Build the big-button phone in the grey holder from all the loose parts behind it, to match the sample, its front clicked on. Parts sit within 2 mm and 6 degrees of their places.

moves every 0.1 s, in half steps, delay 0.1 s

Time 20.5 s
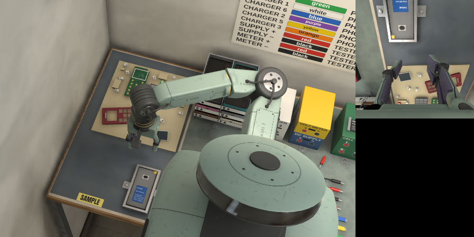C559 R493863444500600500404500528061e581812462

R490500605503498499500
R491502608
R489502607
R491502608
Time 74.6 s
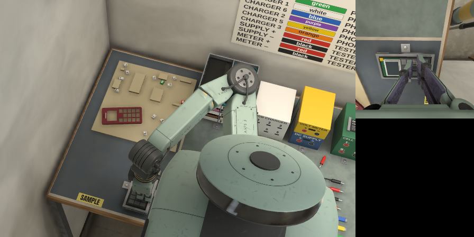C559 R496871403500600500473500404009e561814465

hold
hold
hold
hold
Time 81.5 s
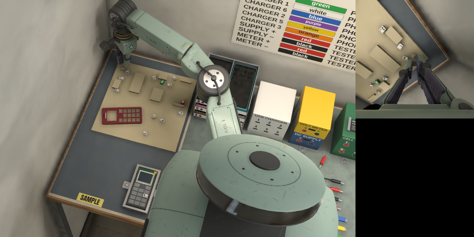C559 R476868523500600500446500584009e543816465

R506474397498456499500
R508488389497440501500
R508496385496430500500
R507500387496426498500
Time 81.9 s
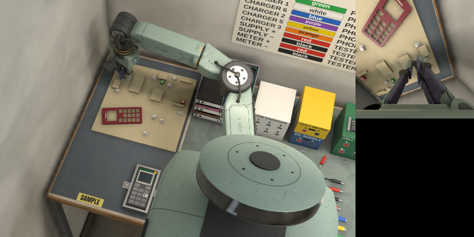C559 R477863502500600501421499561009e558810464

R506500386498426499500
R506500386498424499500
R507500384496424498500
R506502386496426498500
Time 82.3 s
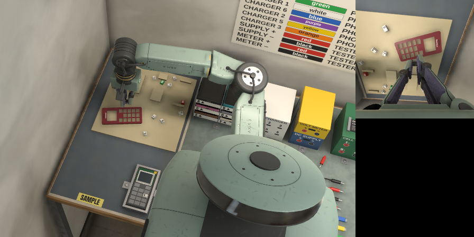C559 R479863478500600501401500512009e568809464

R505502387498426499500
R506500386497426501500
R506500386498426499500
R506500386498426499500
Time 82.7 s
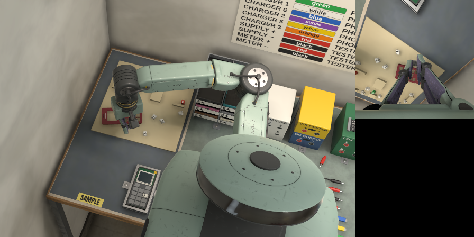C559 R481863454500600501408500460009e571810464

R506500386496424498500
R505500387496426498500
R505500387498428499500
R506502386498434499500
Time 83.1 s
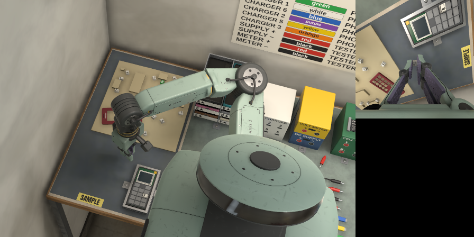C559 R483863431500600501441501419009e567811464

R507502384497442501500
R506508386497462501500
R505514396498484499500
R503524425
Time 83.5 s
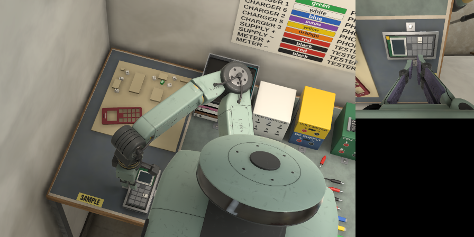C559 R485864407500600501472501404009e556811465

R502530454
R499524481
R499514493
R498506499
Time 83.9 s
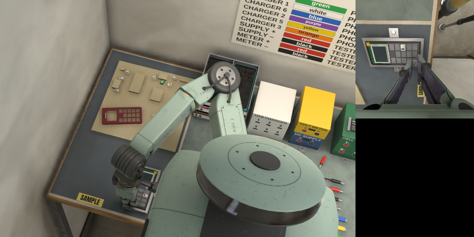C559 R485870398500600500473500404009e547811464

hold
hold
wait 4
R503500499502500501500
R503500499504500500500
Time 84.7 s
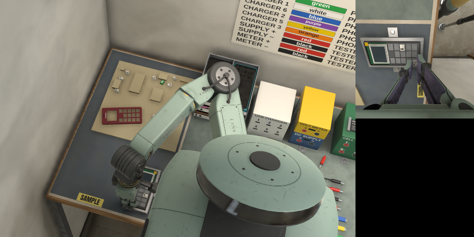C559 R485870398500600500473500404009e547811464

hold
hold
hold
hold
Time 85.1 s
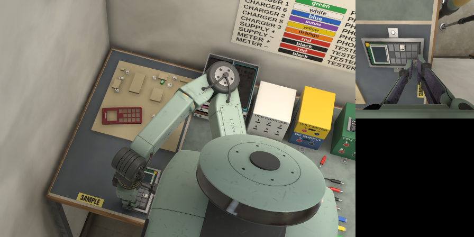C559 R486870398500600502473502404009e547810464

hold
R502500501498500499500
R502500501496500498500
hold
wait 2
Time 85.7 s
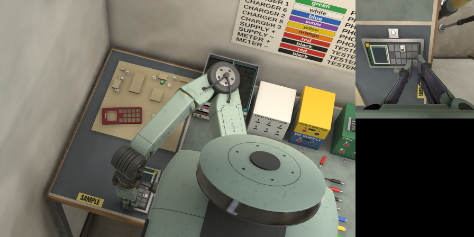C559 R486870398501600500473501404009e547811464

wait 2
R500502500
R500506500
R500506500
R500504500
hold
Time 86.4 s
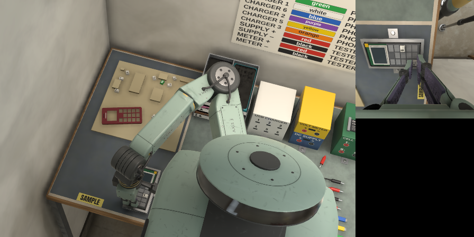C559 R486871398501600501473501404009e547811464

R500500500500500500510
R500500500500500500504
hold
hold
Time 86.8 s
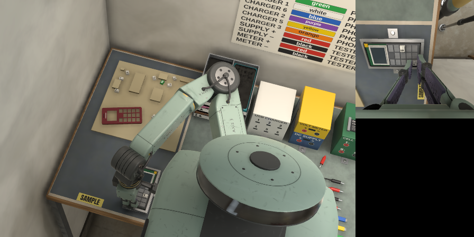C559 R486871398501600501473501404013e547811464

hold
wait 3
R500488500
R501476507500502500500
R507468535500512500500
